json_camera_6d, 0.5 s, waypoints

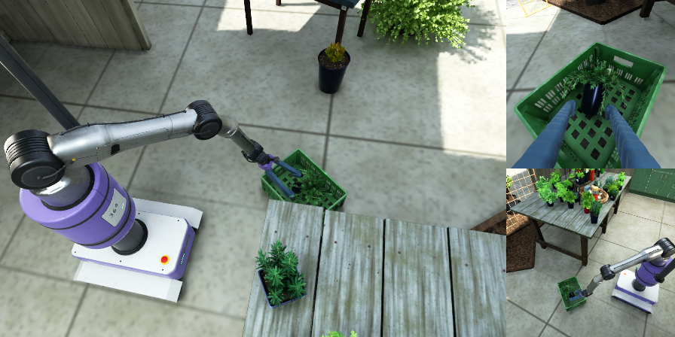R 235 92 1965, 58 45 68, -31 89 -32, 102. Camera 1888, -8 -48 -87
{"arm": {"position": [0.235, 0.092, 1.965], "rotation": [0.752, 0.027, -0.659, -0.312, 0.895, -0.319], "gripper": 0.102}}

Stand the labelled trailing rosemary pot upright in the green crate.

{"arm": {"position": [0.270, 0.115, 2.001], "rotation": [0.723, 0.087, -0.686, -0.358, 0.896, -0.263], "gripper": 0.102}}
